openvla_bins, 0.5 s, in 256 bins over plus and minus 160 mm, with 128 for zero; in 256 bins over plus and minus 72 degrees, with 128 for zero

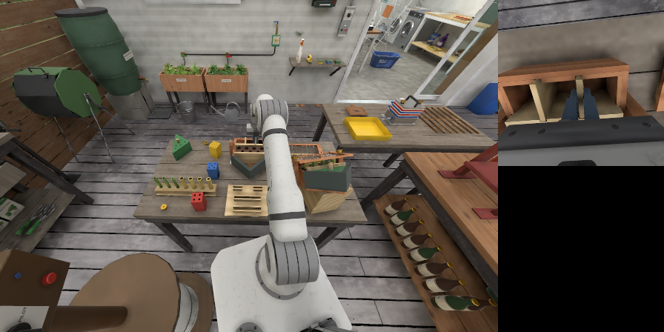R 42 -153 1047, 0 65 76, 100 3 -2, 8. Base. Head -17 50. Camera 789, 0 -65 -76

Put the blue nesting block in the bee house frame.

128 124 124 128 128 128 53 128 128 128 128 128
